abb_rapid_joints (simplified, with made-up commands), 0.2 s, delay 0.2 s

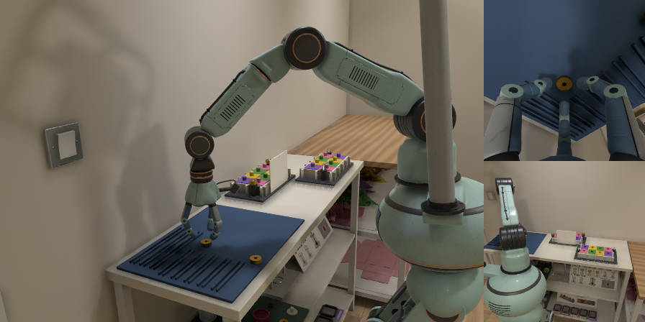R joints -34 48 81 -6 45 -62, 471 333 53, 0 -1 -100, -19 98 -1, 44, tips 0 -30 147, 26 15 146, -26 15 147. Torso joints 286. Base. Camera -110 1157 537, 47 -84 -28, -88 -48 -4
MoveAbsJ [-34.2,48.0,81.0,-6.2,45.4,-62.5], v10, fine, tool0;
g_MoveTo 44.4;
Set_thumb [0.0,-30.2,146.6];
Set_index [26.3,15.2,146.2];
Set_middle [-26.0,15.1,146.8];
Set_torso [286.2];
Set_base [0.0,0.0,0.0];

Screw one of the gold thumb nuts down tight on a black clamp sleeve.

MoveAbsJ [-34.1,48.8,81.0,-6.1,44.3,-62.5], v20, fine, tool0;
g_MoveTo 44.2;
Set_thumb [0.0,-30.3,146.6];
Set_index [26.4,15.3,146.2];
Set_middle [-25.8,14.6,146.7];
Set_base [0.0,0.1,0.0];
